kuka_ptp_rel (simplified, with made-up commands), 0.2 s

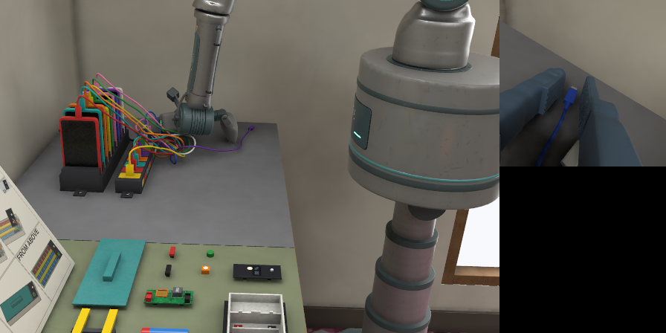R joints 11 82 89 -115 67 -12, 595 -317 19, 28 -90 -33, -94 -32 7, 23. Torso joints 325. Base. Camera 444 1160 539, -4 -91 -40, -100 2 4

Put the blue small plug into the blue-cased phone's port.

PTP_REL {A1 -0.10, A2 -0.64, A3 0.49, A4 0.56, A5 0.06, A6 -0.70}
GRIP(19.9)
